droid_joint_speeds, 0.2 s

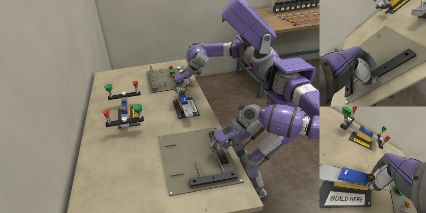R joints 110 38 -71 124 50 -109 91, 500 -105 92, 1 0 -100, 95 -31 1, 21, tips 15 22 124, 15 72 125, 6 43 74, -10 40 66. L joints 122 97 -96 139 58 -60 50, 407 316 36, 0 0 -100, -100 1 0, 42, tips 15 -19 124, 24 -75 125, 6 -76 125, -10 -40 66. Torso joints 348. Base. Camera 706 982 825, -5 -80 -60, -99 13 -9

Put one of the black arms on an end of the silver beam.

[0.00, 0.00, 0.00, 0.00, 0.00, 0.00, 0.00, 0.78, 0.000, 0.000, 0.000, 0.000, 0.000, 0.000, 0.000, 0.000, 0.000, 0.000, 0.000, 0.000, -0.09, -0.02, -0.07, -0.01, -0.16, 0.08, 0.07, 0.57, 0.000, 0.000, 0.000, 0.000, 0.000, 0.000, 0.000, 0.000, 0.000, 0.000, 0.000, 0.000, 0.000, 0.000, 0.000, 0.00]
